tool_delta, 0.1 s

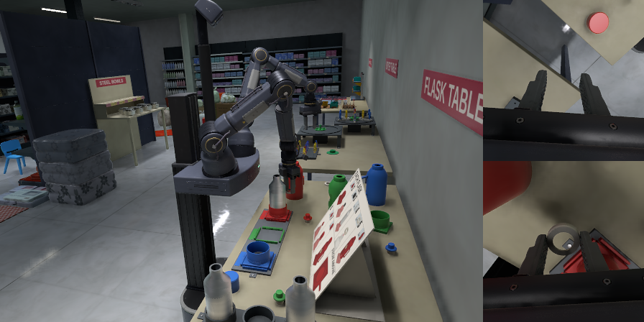R 191 598 1396, 1 100 0, 46 0 -89, 40. L 361 384 1756, 0 100 0, -96 0 -29, 41. Base. Camera 690, -2 30 95, 100 6 0

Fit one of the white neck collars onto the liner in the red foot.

R482509447500499500493 L500500500500500500500 B500500500
